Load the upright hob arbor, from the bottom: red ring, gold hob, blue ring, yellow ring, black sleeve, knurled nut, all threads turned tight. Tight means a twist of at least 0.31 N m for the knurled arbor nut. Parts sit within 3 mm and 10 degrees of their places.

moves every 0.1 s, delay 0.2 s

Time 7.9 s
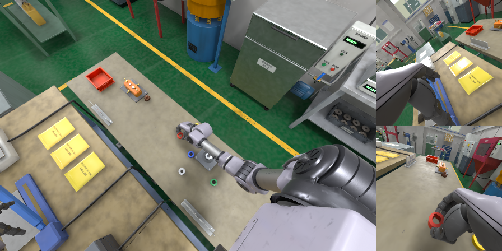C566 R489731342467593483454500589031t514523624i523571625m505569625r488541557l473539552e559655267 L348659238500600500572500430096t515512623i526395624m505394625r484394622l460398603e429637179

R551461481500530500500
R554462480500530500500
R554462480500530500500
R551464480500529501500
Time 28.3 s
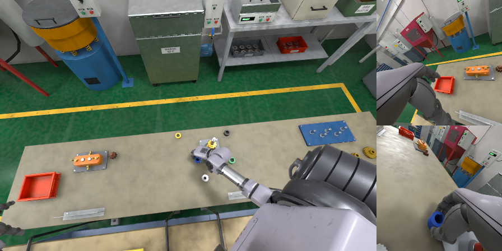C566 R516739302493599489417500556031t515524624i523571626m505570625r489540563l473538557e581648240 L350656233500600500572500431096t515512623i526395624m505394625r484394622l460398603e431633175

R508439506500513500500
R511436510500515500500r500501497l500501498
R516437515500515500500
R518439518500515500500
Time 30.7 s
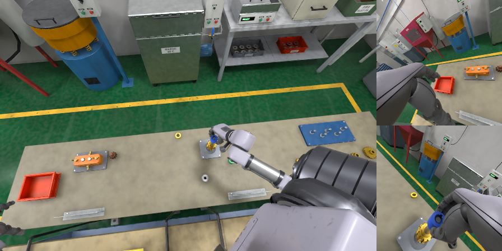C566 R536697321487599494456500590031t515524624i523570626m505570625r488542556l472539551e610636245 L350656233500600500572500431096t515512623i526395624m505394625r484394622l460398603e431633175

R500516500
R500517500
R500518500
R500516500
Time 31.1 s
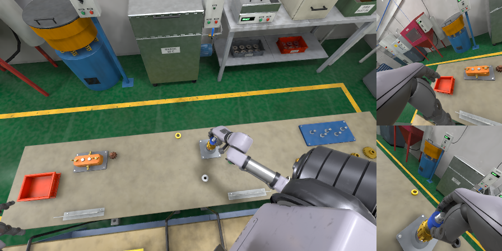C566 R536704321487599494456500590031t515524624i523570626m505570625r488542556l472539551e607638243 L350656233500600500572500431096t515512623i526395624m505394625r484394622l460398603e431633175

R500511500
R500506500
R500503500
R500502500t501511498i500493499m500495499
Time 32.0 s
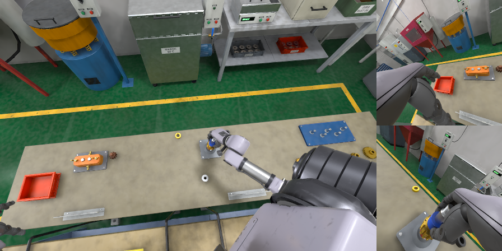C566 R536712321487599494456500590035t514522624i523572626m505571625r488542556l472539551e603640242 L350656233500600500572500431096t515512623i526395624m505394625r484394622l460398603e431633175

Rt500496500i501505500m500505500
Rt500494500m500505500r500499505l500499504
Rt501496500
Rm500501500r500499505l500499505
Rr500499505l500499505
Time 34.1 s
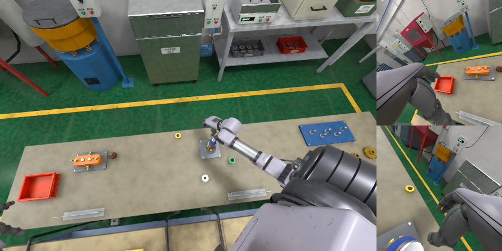C566 R529719343493600494438500578056t515512624i524583625m505582625r489540566l473537559e596644264 L350656233500600500572500431096t515512623i526395624m505394625r484394622l460398603e431633175

R439520494503487498500
R440520491503487498500
R448516490503488498500
R460512490503491498500
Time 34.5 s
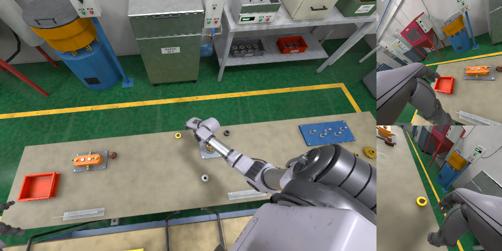C566 R503728343498600497424500565056t515512624i524583625m505583625r489540566l473537559e568650267 L350656233500600500572500431096t515512623i526395624m505394625r484394622l460398603e431634175

R476507493502495499500
R490503497
hold
hold
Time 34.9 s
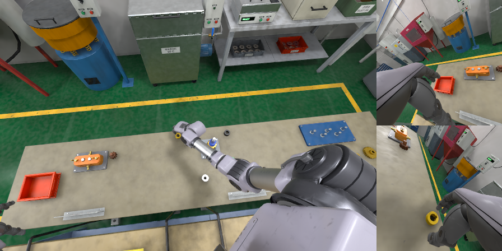C566 R488732340500600500417500556056t515512624i524583625m505583625r489540566l473537559e552650268 L350656233500600500572500431096t515512623i526395624m505394625r484394622l460398603e431633175

hold
R497505502
R494510505
R490516506
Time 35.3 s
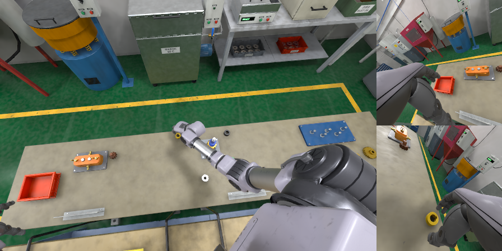C566 R488733340500600500417500556056t515512624i524583625m505583625r489540566l473537559e551650268 L350656233500600500572500431096t515512623i526395624m505394625r484394622l460398603e431633175

R490520506t500503500i500498500m500499500
R493519504t500507500i500495500m500495500
R497512502t500510500i499492500m500492500
R500507500t500511500i499490500m500490500
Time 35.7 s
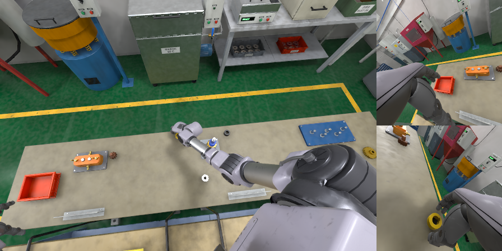C566 R485740342500600500417500556054t515513624i524582626m505582625r489540566l473537559e545648273 L350656233500600500572500431096t515512623i526395624m505394625r484394622l460398603e431633175

Rt500510500i499489500m500489500
Rt500509500i499489500m500489500
Rt500499500i500498500m500495501
Rt501508498i500496499m500499499r500500499l500500499
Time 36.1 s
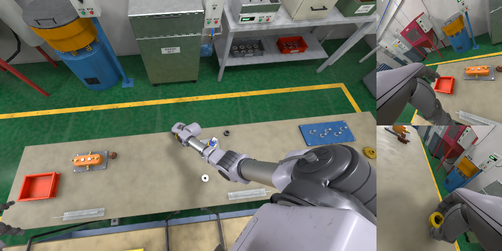C566 R484742343500600500417500556033t515523625i523572626m505571625r489540566l473537559e542647276 L350656233500600500572500431096t515512623i526395624m505394625r484394622l460398603e431633175

Rt502518495i500493497m500496497r500500497l500500497
R500499500t502525493i499490497m500493496
R500488500t502522494i499489497m500491497r500500497
R501473500t502522494i499487497m500489497r500500497l500500498
R508456497l500500498
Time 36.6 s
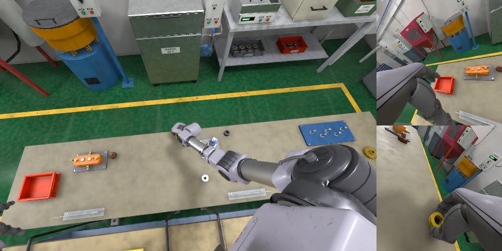C566 R484742342500600500417500556031t515524624i523571625m505570625r489540564l473537557e542647276 L350656233500600500572500431096t515512623i526395624m505394625r484394622l460398603e431633175

R517445494r500500497l500500498
R529443489l500501498
R539447484r500501497l500501498
R546452481
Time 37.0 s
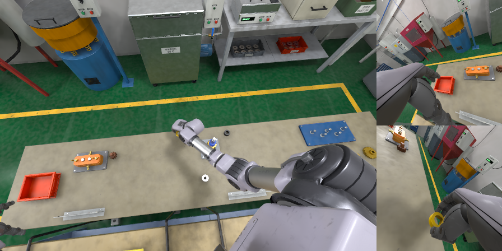C566 R488726341500600500417500556031t515524624i523571625m505570625r489540560l473537555e553650267 L350656233500600500572500431096t515512623i526395624m505394625r484394622l460398603e431633175

R548455480r500501498l500501498
R548458481
R552460479
R556467478499500500500r500501499l500501499
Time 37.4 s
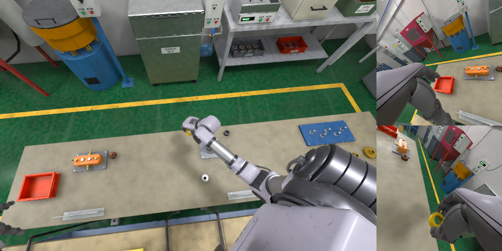C566 R505705334500600501417500556031t515524624i523571625m505570625r488541557l473539553e575650258 L350656233500600500572500431096t515512623i526395624m505394625r484394622l460398603e431633175

R556474477
R545486481
R533496485
R518500492
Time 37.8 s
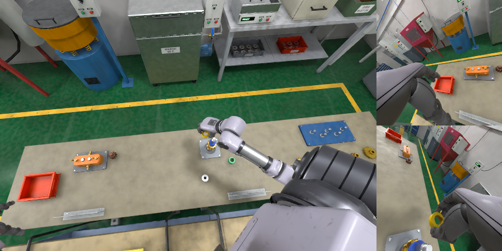C566 R527691325500600501417500556031t515524624i523571625m505570625r488542556l472540551e607638257 L350656233500600500572500431096t515512623i526395624m505394625r484394622l460398603e431633175

hold
hold
hold
hold
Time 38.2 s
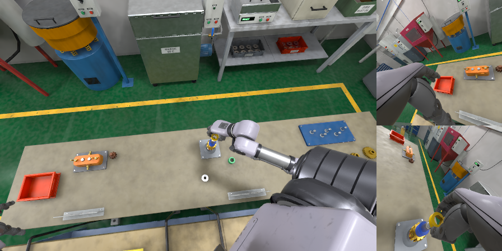C566 R536690321500600500417500556031t515524624i523571625m505570625r488542556l472540551e620628259 L350656233500600500572500431096t515512623i526395624m505394625r484394622l460398603e431633175

hold
R500501500
R501501500
hold
hold
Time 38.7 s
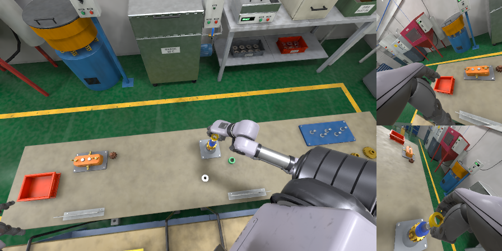C566 R536690321500600500417500556031t515524624i523571625m505570625r488542556l472540551e620628259 L350656233500600500572500431096t515512623i526395624m505394625r484394622l460398603e431633175

hold
R500502499500501500500
R500505498
R500509498
R500512500
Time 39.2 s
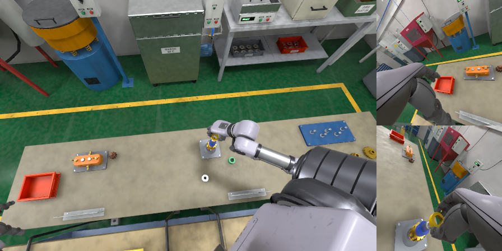C566 R536690321500600500417500556031t515524624i523571625m505570625r488542556l472540551e620628259 L350656233500600500572500431096t515512623i526395624m505394625r484394622l460398603e431633175

R500515500
R500516500
R500516500
R500517501
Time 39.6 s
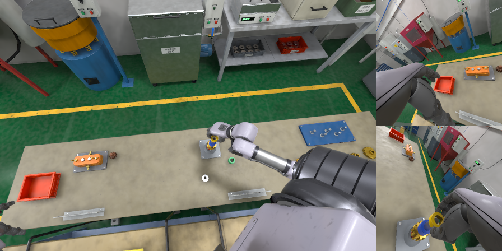C566 R536695320500600500418500557031t515524624i523571625m505570625r488542556l472540551e617631255 L350656233500600500572500431096t515512623i526395624m505394625r484394622l460398603e431633175

R500517500
R500516499
R500513499
R500509500
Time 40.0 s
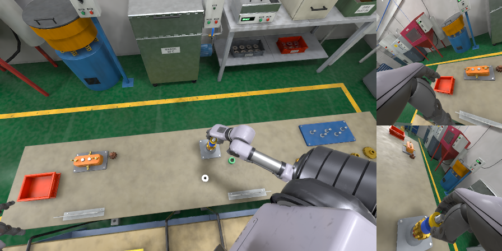C566 R536702321500600500418500557031t515524624i523571625m505570625r488542556l472540551e613634253 L350656233500600500572500431096t515512623i526395624m505394625r484394622l460398603e431633175

R500506500
R501504500t502517496i499491498m500492497
Rt501506499i500497499m500497499
Rt500499500i500501500m500501500
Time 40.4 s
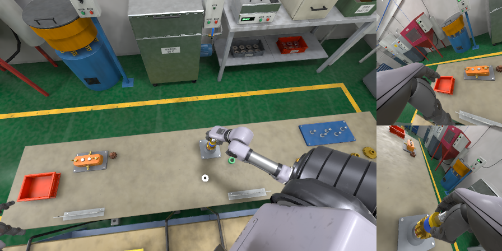C566 R536706321500600500418500557031t515524624i523571625m505570625r488542556l472540551e611636252 L350656233500600500572500431096t515512623i526395624m505394625r484394622l460398603e431633175

hold
Rt500499500m500501500
Ri500501500
Rt500497500i500503500m500503500
Rt500494500i501506500m500506500r500499503l500499502
Rt500495500i500504500r500499505l501498505
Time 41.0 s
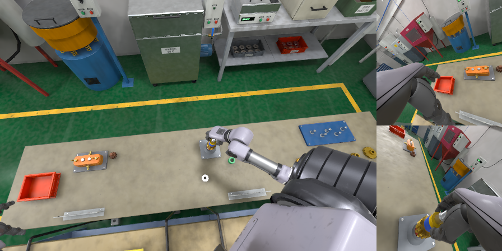C566 R536707321500600500418500557035t515522624i523573625m505572625r488542556l472540551e611636252 L350656233500600500572500431096t515512623i526395624m505394625r484394622l460398603e431633175

Ri500501500m500503500r500499505l501498506
Rr500499506l500499505
Rm500499500r500499505l500500504
Rr500499504
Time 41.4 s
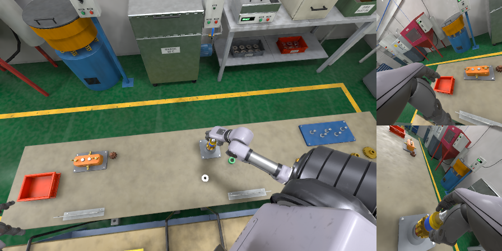C566 R537707321500600500418500557045t515517624i523577625m505578625r488541561l473538556e611636252 L350656233500600500572500431096t515512623i526395624m505394625r484394622l460398603e431633175

hold
hold
R506498509t500497500i500503500m500503500
R513496519t500494500i501506500m500506500
R523497530500499499500t500495500
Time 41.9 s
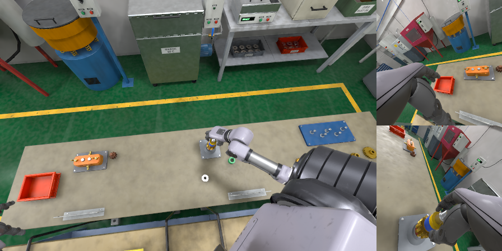C566 R536707321500600500418500557045t515517624i523577625m505577625r489540566l473538559e611636252 L350656233500600500572500431096t515512623i526395624m505394625r484394622l460398603e431633175

R528502533500497500500i500503500
R534515530500495500500
R538528525500493500500
R538536519500493500500
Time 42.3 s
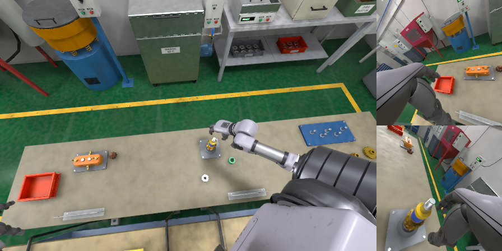C566 R544706331500600500417500555055t515512624i524582625m505582625r489540566l473538559e619629265 L350656233500600500572500431096t515512623i526395624m505394625r484394622l460398603e431633175

R537537518500493500500
R533534516500494500500
R530530514500494500500
R522522511500495500500
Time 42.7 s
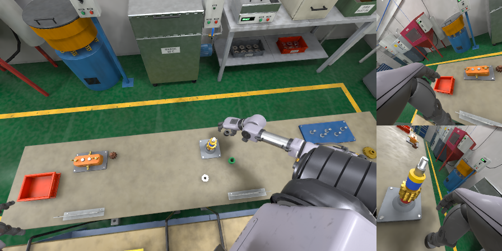C566 R560719340500600500412500547056t515512624i524582625m505583625r489540566l473538559e620625275 L350656233500600500572500431096t515512623i526395624m505394625r484394622l460398603e431633175

R515515507500497500500
R508508504500498500500
R503503501
hold
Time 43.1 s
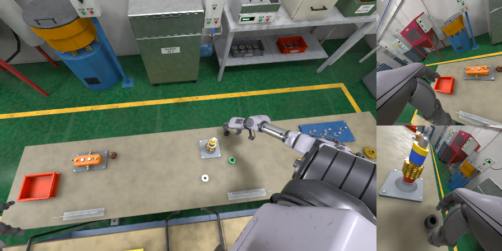C566 R570729345500600500409500541056t515512624i524582625m505583625r489540566l473538559e616626282 L350656233500600500572500431096t515512623i526395624m505394625r484394622l460398603e431633175

hold
hold
hold
R496505501
R492511503
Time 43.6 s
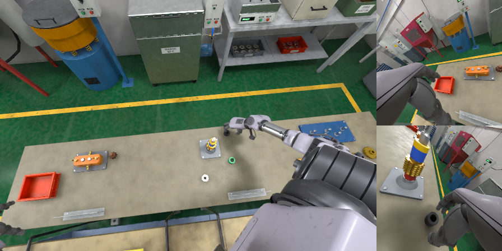C566 R571730345500600500408500540056t515512624i524582625m505583625r489540566l473538559e615626283 L350656233500600500572500431096t515512623i526395624m505394625r484394622l460398603e431633175

R489518505
R490522505t500503500i500498500m500498500
R493520503t500506500i500495500m500495500
R496515501t500509500i499492500m500491500
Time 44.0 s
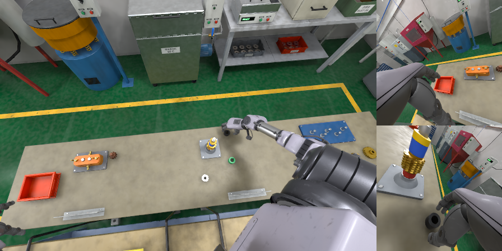C566 R567736346500600500408500540056t515512624i524582625m505582625r489540566l473538559e610631283 L350656233500600500572500431096t515512623i526395624m505394625r484394622l460398603e431633175

R500507500t500511500i499490500m500490500
Rt500511500i499489500m500489500
Rt500510500i499489500m500489500
Rt500502499i500498499m500498499
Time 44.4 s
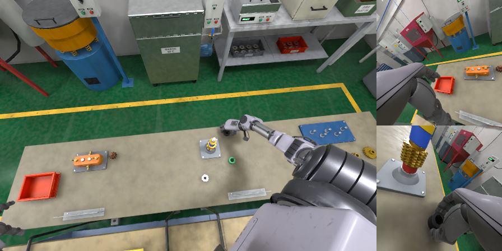C566 R566741347500600500408500540036t515522624i523573626m505573626r489540566l473538559e603635284 L350656233500600500572500431096t515512623i526395624m505394625r484394622l460398603e431633175

Rt501512497i500496498m500496497r500500498l500500499
Rt502521494i499492497m500493496r500500497l500500497
R500498500t503523493i499490497m500490496
R500489501500499500500t503523493i499488497m500488496r500500497
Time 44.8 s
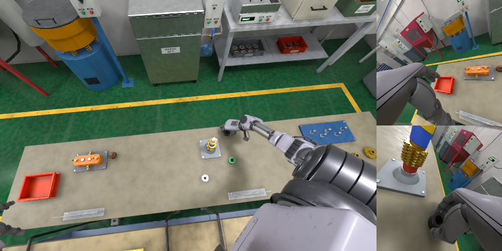C566 R566741347500600500408500540033t515523624i523571625m505571625r489540565l473538559e603635284 L350656233500600500572500431096t515512623i526395624m505394625r484394622l460398603e431633175

R500476501500497500500t503522494r500500497l500500498
R497461499500490500500i499487497l500500498
R493449495500483500500t502522494r500500497l500500498
R487445489500479500500l500501498
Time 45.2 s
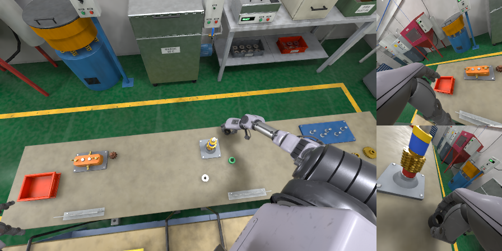C566 R566734347500600500407500537031t515524624i523570625m505570625r489540561l473538556e607633284 L350656233500600500572500431096t515512623i526395624m505394625r484394622l460398603e431633175

R482445483500478500500r500501497l500501498
R477447479500478500500
R474450477499478501500l500501498
R471453475499477501500t503522494r500501499
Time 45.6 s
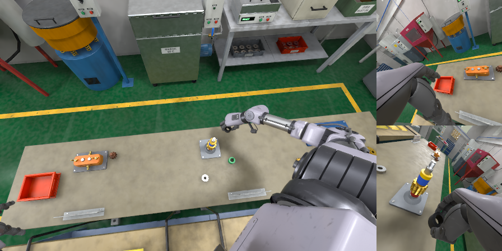C566 R560712342501600501400501508031t514524624i523570625m505570625r488541558l473539553e621618288 L350656233500600500572500431096t515512623i526395624m505394625r484394622l460398603e431633175

R468456472499477500500
R465464469499478500500
R464475468499480501500r500501499l500501499
R469486473499483501500
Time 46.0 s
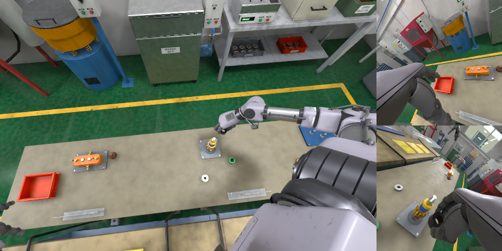C566 R548693331501600500403501477031t514524624i523570625m505570625r488542556l472540551e626603297 L350656233500600500572500431096t515512623i526395624m505394625r484394622l460398603e431633175

R476495480500488500500
R487500490500494500500
R495500496
hold
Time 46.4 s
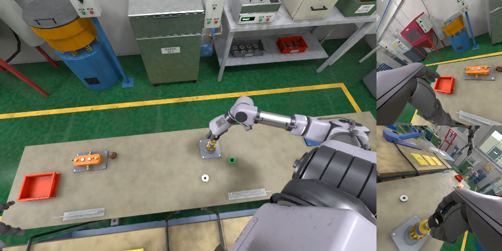C566 R536688321500600500410500456031t515524624i523570625m505570625r488543556l472541550e622613293 L350656233500600500572500431096t515512623i526395624m505394625r484394622l460398603e431633175

hold
R500506501499500499500
R501512501
R500515500499500499500
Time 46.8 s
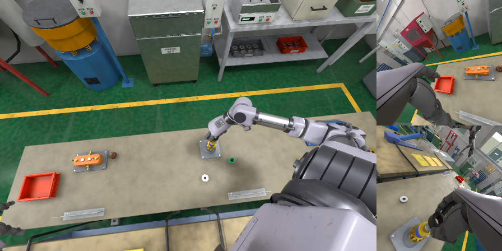C566 R536689320500600500410500456031t515524624i523570625m505570625r488543556l472541550e621616291 L350656233500600500572500431096t515512623i526395624m505394625r484394622l460398603e431633175

R501516500
R500516501
R500516500
R500515500
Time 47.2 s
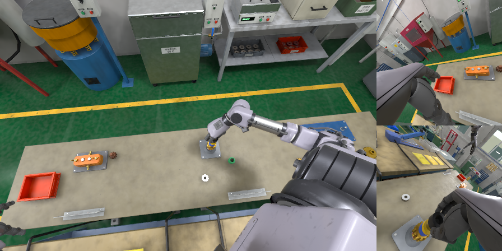C566 R536695320502600499410501456031t515524624i523570625m505570625r488543556l472541550e617623287 L350656233500600500572500431096t515512623i526395624m505394625r484394622l460398603e431633175

R500512500
R500509500
R500506500
hold
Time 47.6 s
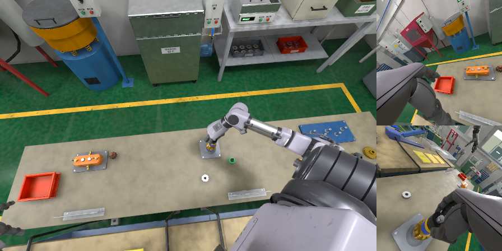C566 R536701321502600499410501456031t514524624i523570625m505570625r488543556l472541550e613628283 L350656233500600500572500431096t515512623i526395624m505394625r484394622l460398603e431633175

R500501500t503517496i499491499m500492498
Rt501506499i500497499m500497499
Rt500499500i500500499m500501500
Ri500501500
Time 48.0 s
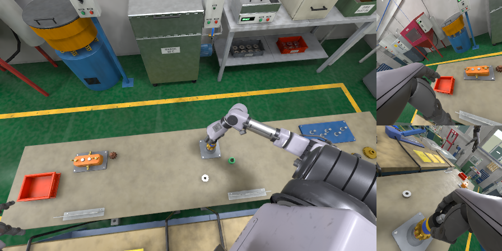C566 R536702321502600499410501456032t515523624i523570626m505570625r488543556l472541550e612629282 L350656233500600500572500431096t515512623i526395624m505394625r484394622l460398603e431633175

Ri500501500m500501500
Rt500499500i500501500m500501500
Rt500497500i500503500m500503500
Rt500494500i500505500m500506500r500499503l500499502
Rt500496500m500504500r500498506l501498505
Rr500497507l501498506
Rr500499506l500498506
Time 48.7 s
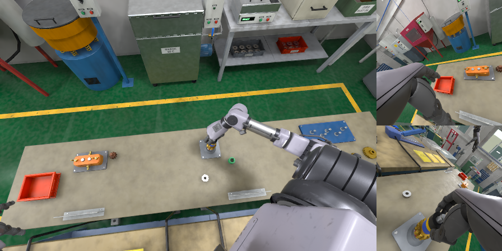C566 R536702321502600499410501456041t514519624i523574625m505575625r488542556l472540551e612629282 L350656233500600500572500431096t515512623i526395624m505394625r484394622l460398603e431633175

Rr500500504
Rt501500500r500500503l500500503
hold
Rr500500501l500500501
